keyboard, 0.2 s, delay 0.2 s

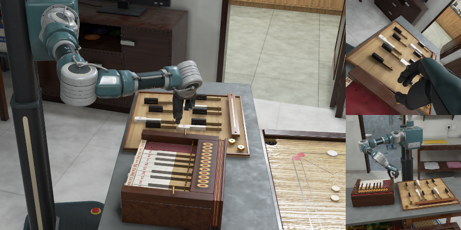R 36 785 1388, -4 100 -2, -1 2 100, 18, tips 15 30 124, 23 63 126, 6 63 126, -10 41 66, -21 39 60. Base. Camera 960, 1 49 87, 100 -2 0

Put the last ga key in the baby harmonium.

> a7 f6 w46 x1
